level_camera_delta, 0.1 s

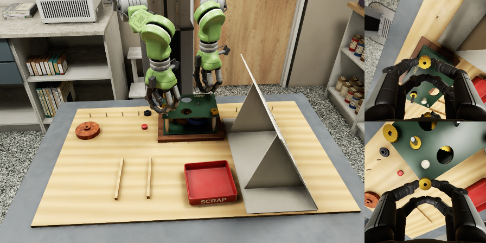R -71 559 789, 0 100 0, 85 0 -53, 18, tips 18 -16 145, 18 17 145, -18 5 140, -18 -4 140. L 78 559 908, 0 100 0, 54 0 -84, 18, tips 18 16 146, 18 -19 147, -18 -4 142, -18 6 142. Base. Camera 698, -1 61 79, 100 2 0

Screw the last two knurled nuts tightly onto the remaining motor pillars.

R501507500500500500485t500536478i500451464m500467474r500533475 L501507500500500500485t500472485i500541476m500525484r500476485 B500500500
